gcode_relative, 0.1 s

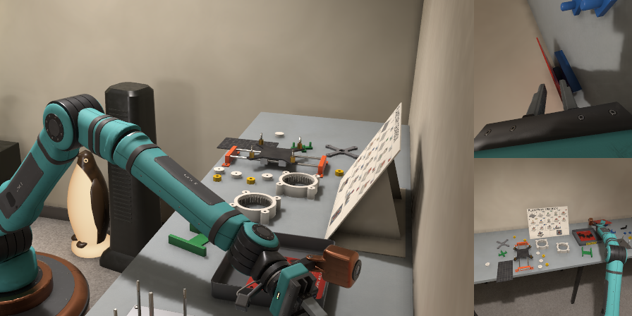R 713 -929 62, 33 -90 -28, -10 27 -96, 27. Base. Camera 358 -1676 687, 23 91 -35, 97 -24 2

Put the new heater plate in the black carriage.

G91 G1 X-0.9 Y1.7 Z7.8 A-2.0 B-0.5 C0.0 S0.0
